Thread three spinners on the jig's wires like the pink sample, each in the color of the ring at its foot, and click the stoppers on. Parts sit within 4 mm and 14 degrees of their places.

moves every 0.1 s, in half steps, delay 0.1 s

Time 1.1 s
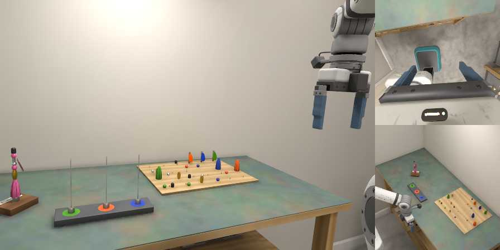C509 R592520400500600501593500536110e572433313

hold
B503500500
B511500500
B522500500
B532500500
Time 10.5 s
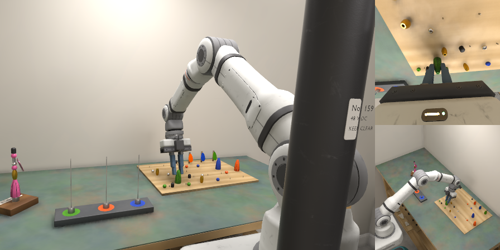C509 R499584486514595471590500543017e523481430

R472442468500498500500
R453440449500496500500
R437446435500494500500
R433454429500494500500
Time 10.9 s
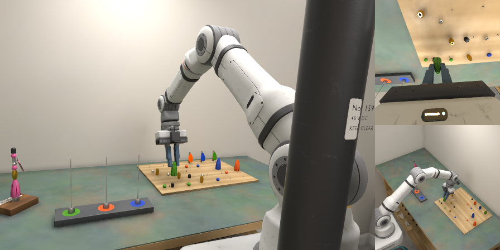C509 R493574481514595472589500545017e522474424

R431458427500492500500
R431458425498492500500
R431458425498492500500
R431458427498492500500
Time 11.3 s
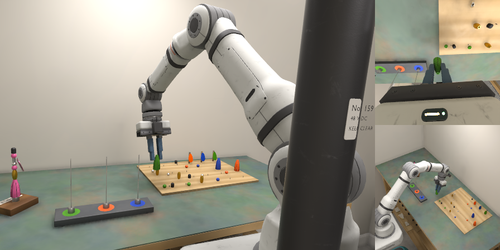C509 R479564465516595473587500549017e516466413

R431460427500492500500
R429460427500492500500
R431458427498492500500
R431458427498492500500
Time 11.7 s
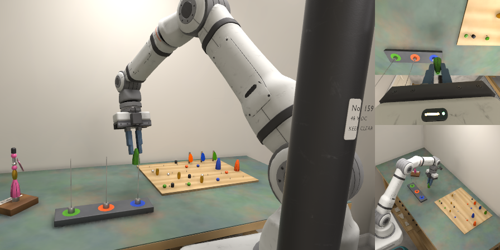C509 R464556450518595474584499555017e510461403

R431460427500492500500
R429460427500494500500
R429460427498494502500
R431460427498492502500
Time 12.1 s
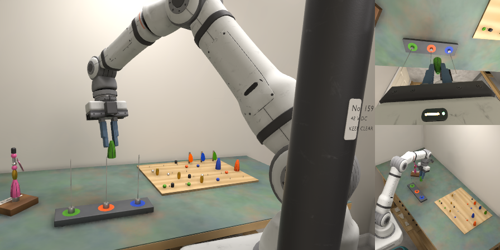C509 R449547434519595475581499559017e505459394

R433462429500494500500
R437470433
R453492451
R472512470
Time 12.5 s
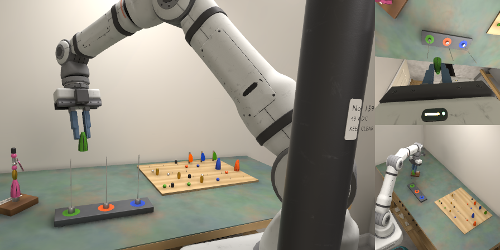C509 R434539419520595475578499562017e499460387

R488514486
hold
hold
hold
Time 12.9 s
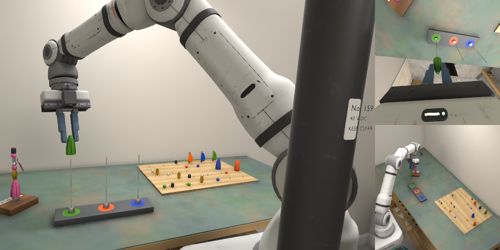C509 R430541415520595475578500562017e496461386

R500508500
R498518500
R498520500498498500500
R498516500
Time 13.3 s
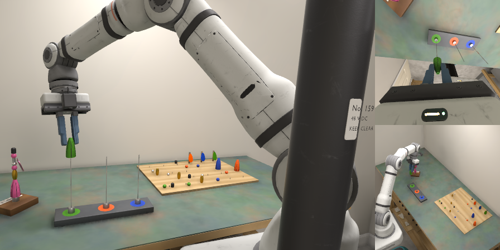C509 R430543415520595475578500562017e496462386

R500520500
R502528498
R500542500
R500556500
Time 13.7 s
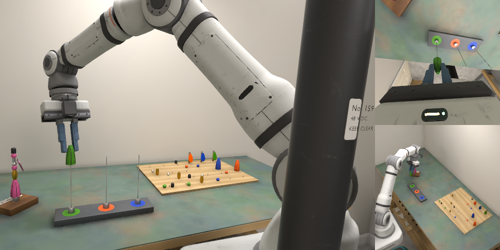C509 R430549415520595474578500563017e495463387

R500574500
R500584500
R500588500
R500580500
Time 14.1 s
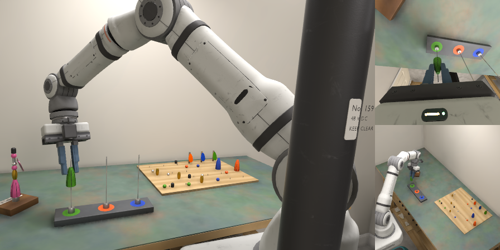C509 R430565415520594474578500563017e491468389

R502560500
R502538500
R500520500
R500512498
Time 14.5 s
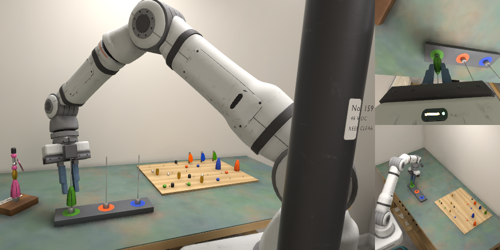C509 R430576415520595474578500563017e488473391

R500506498
R500502500
hold
hold
R500498500500500500511
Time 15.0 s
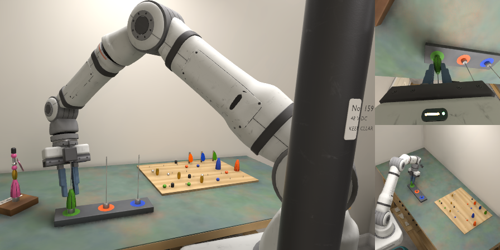C509 R430578415520595474578500563017e487474391

hold
hold
hold
hold
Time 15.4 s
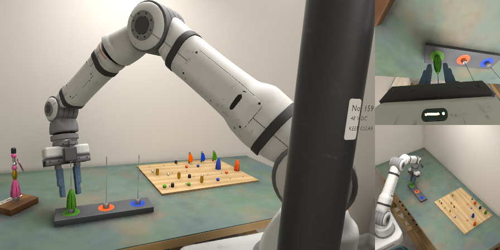C509 R430577415520595474578500563028e487474391

hold
R500476500
R500450500
R500420500
R500402500
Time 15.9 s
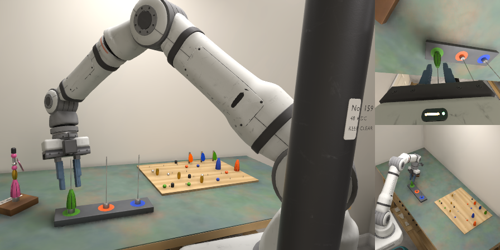C509 R430571415520595474578500563028e488471390

R500390500
R506392504500500500503
R528414524
R553444547
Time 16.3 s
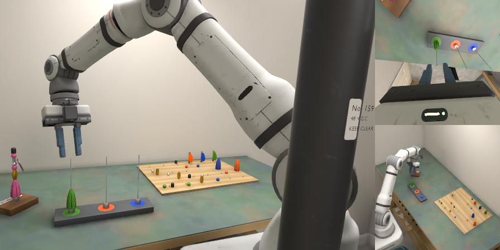C509 R431548416520595475578501563029e494464387

R573478565500496500500
R581504573500494498500
R583516575500490498500
R583518575500488500500
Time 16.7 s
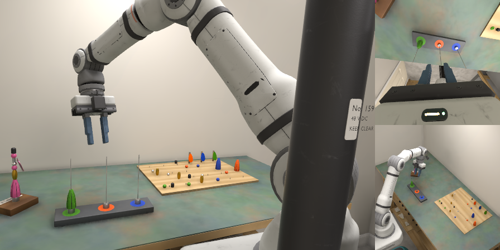C509 R446545430521595475576500565031e503458391

R585516575500488500500
R585516575500488500500
R583518575500488500500
R583516575502488500500
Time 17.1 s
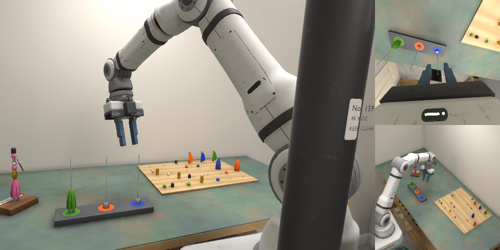C509 R464549446522595477570501572031e510457397

R583516573502488500500
R583516575502486498500
R583518575500486498500
R583516575500488500500
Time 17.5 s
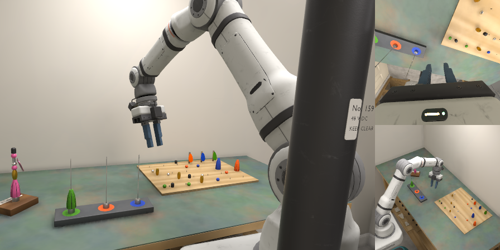C509 R482552461525595480562500578031e517458404

R583516575502488500500
R583518575502488500500
R583518575500488500500
R583518575500486500500
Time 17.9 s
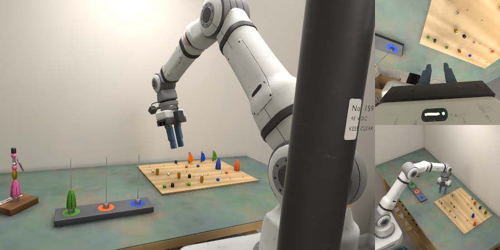C509 R500556477526595482555501583031e524461412

R583516575502486500500
R583516575502488498500
R583516575502488498500
R583518575502488500500
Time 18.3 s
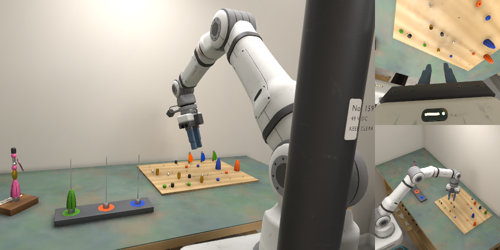C509 R518559493528595484547500588031e531466421

R583518575502488500500
R583516575500486500500
R581518575500486500500
R583518575502488500500
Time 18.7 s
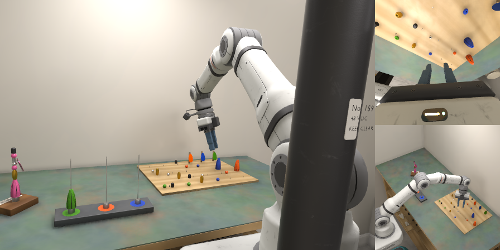C509 R536563509529595487539501592031e538474430

R583518575502490500500
R581520573502492500500
R577528569
R569538563500496498500
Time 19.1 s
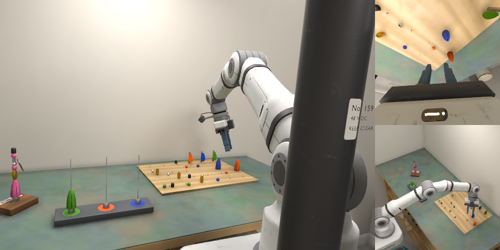C509 R554567524530595490532500595031e546487440

R547546543
R524546522
R506526506502500500500
hold
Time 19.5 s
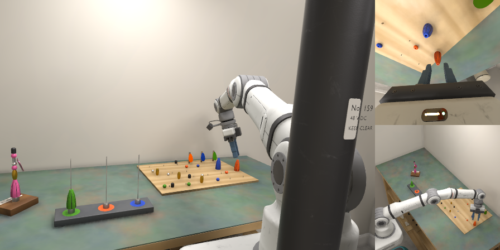C509 R562576532530595490531500595031e551503447

hold
hold
hold
R502508500
R504516500502500500500
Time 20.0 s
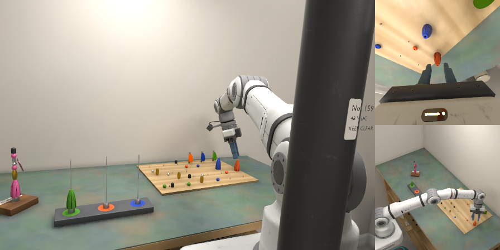C509 R562577532530595490531500595031e551504447

R504524500
R500526500
R500524498
R500516500
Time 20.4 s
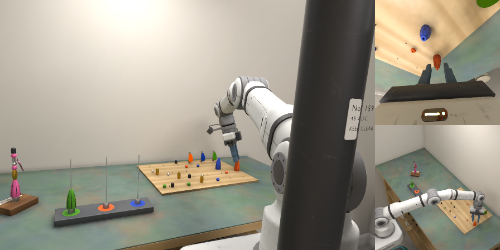C509 R563581532530595491531499595031e551505447

R500508500
hold
hold
R500500498500500500469
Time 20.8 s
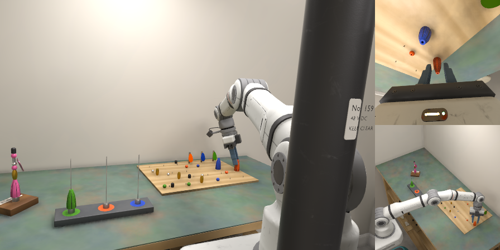C509 R563584532530595491531499595031e551506447

hold
R500500500
hold
hold
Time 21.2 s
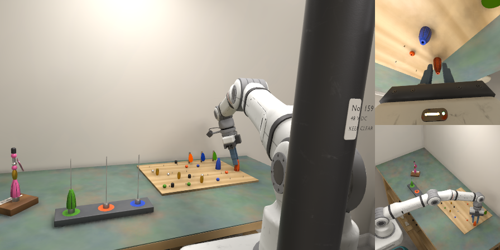C509 R563584532530595491531499595020e551506447

hold
hold
hold
R496478494
R488456486
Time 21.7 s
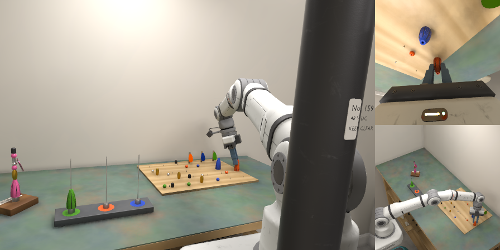C509 R563584532530595491531499595017e551506447

R466444464500502500500
R443450445500504500500
R427456431500508500500
R423464423498510500500
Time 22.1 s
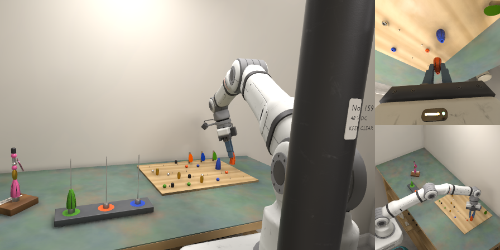C509 R554573524530595491533498594017e548492442

R423470421498512500500
R421472421498514500500
R421472421498514500500
R421472423498514500500
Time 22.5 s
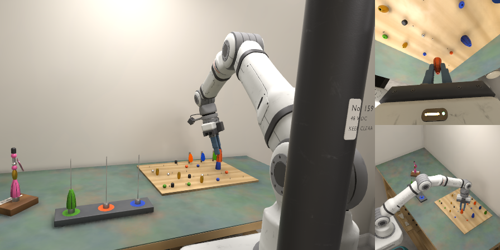C509 R537567507529595488541499591017e540477432

R421472423500516500500
R421472421500516502500
R421472421498514502500
R421472423498514500500
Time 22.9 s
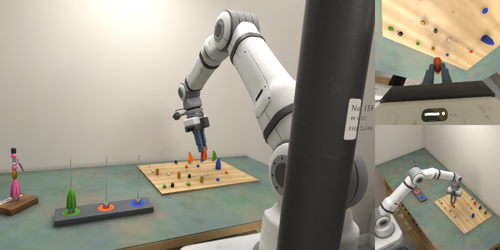C509 R520561491527595485551499586017e533466422

R421472423498514500500
R421472423498514500500
R421472423500514502500
R421472423500514502500
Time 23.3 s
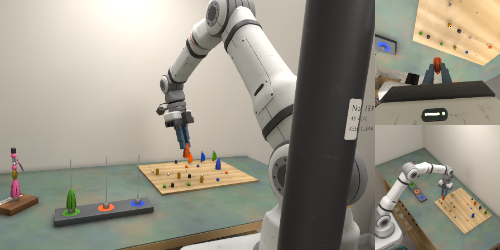C509 R503555475526595482559499580017e527460412

R421472423498514500500
R421472423498514500500
R421472423498514500500
R421470423500514500500
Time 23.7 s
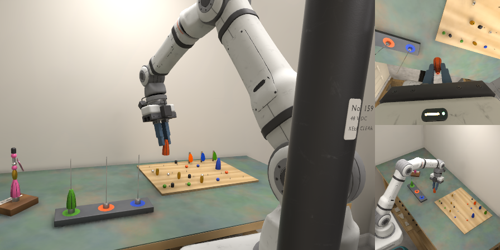C509 R486550459524595479567499574017e522455403

R421472423500514502500
R421474423500514502500
R423472423498514500500
R423472425498512500500
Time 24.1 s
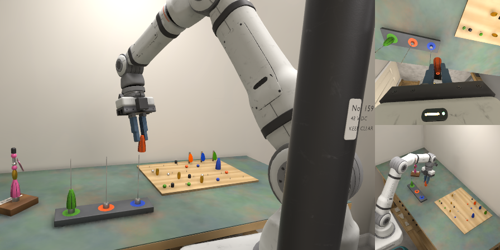C509 R469544442521595477574499567017e517452395

R423476427
R427482429500504502500
R447500447
R470516468
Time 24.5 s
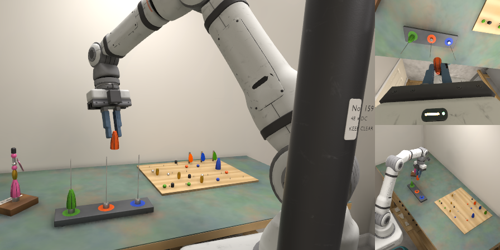C509 R453539427520595476578500563017e511452388

R488516488498500500500
hold
hold
R500500500
hold
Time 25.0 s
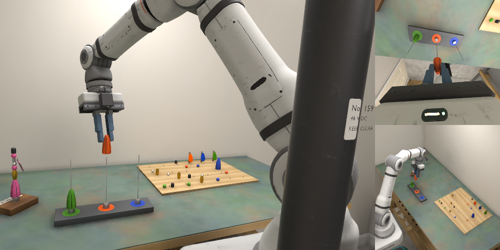C509 R450542425520595475578500563017e509453387

R500506500500500502500
R500512500
R502514500500500502500
R500516500
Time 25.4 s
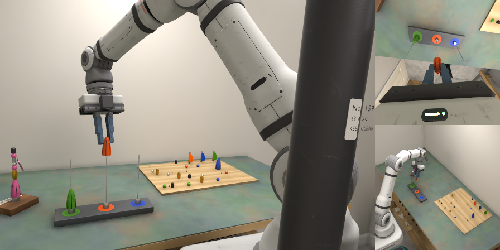C509 R450543425519595475578501563017e509453387

R500520500
R500528500
R500542500
R500556500
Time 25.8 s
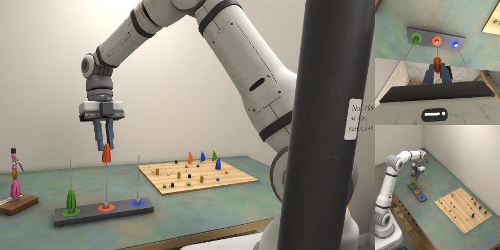C509 R450549425518595475578501563017e508454388

R500574500
R500586500
R500588498
R500580498
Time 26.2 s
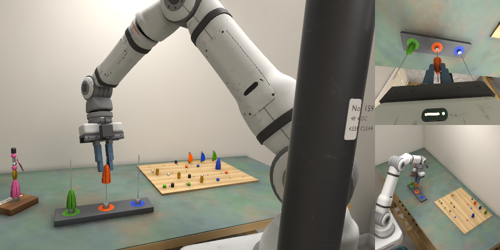C509 R450565425519595475578501563017e503459392

R502558500
R500536500
R500520500
R500514500
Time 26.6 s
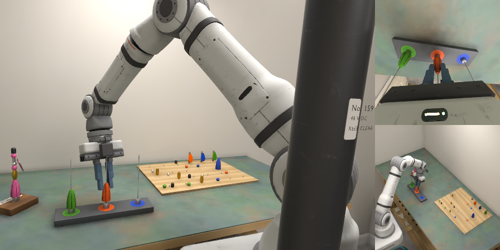C509 R450576425518595475578501563017e499464395

hold
hold
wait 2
R500500500500500500512
hold
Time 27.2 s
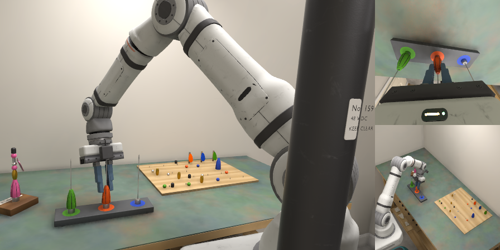C509 R450578425518595475578501563017e498465395

hold
hold
hold
hold
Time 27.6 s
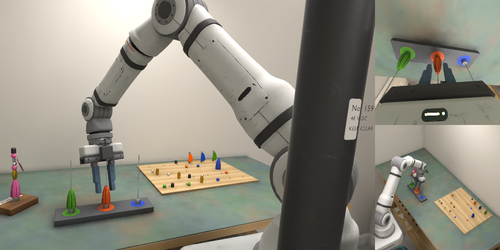C509 R450578425518595475578501563029e498465395

R500476498
R500450498
R500420500
R500402500
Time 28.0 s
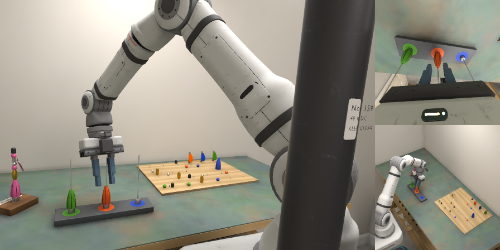C509 R450571424518595476578501563029e500463394

R500390502
R506394506
R528428534500498500500
R553468563500496500500
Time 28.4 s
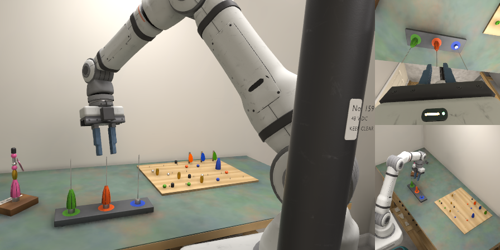C509 R451549426518595476578501563029e507455389

R567500583500490498500
R571512587500486498500
R571518585500480498500
R573520587500478500500
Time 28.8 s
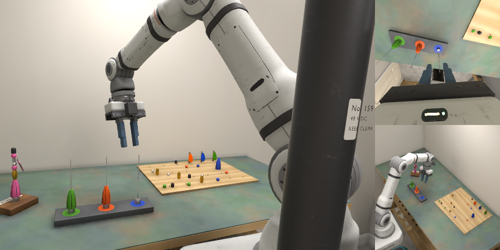C509 R465548443520595477572501569029e513454395

R573520587500476500500
R571520587502476500500
R571520587502476498500
R571520587502476498500
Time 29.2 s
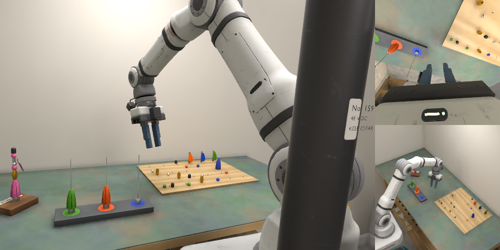C509 R481553461524595481559501581029e517457403

R571518587500476498500
R571518587500476500500
R571518587502476500500
R571518587502476500500
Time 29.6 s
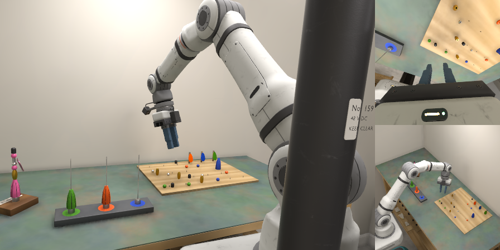C509 R497557479527595485544501590029e521463413

R571520587502476498500
R571520589502476498500
R571520587502476500500
R571518587502476500500
